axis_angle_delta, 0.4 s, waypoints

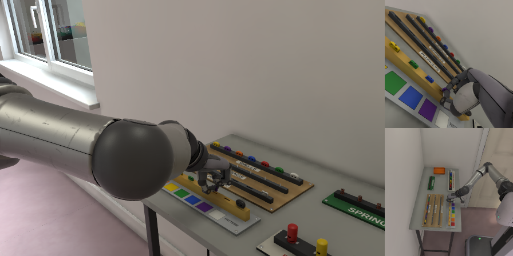R 470 -203 815, 10 0 -99, 99 -4 10, 0, tips 14 32 90, 16 44 92, 6 36 57, -8 35 51. Base. Camera 8 -771 1265, 54 75 -38, 80 -60 -5

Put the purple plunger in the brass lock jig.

position: 0.0 0.0 -0.8; thumb: 0.0 0.3 -0.1; index: 0.0 -0.2 -0.1; middle: 0.0 0.0 0.0; ring: 0.0 0.0 0.0
base: 0.0 0.0 0.0
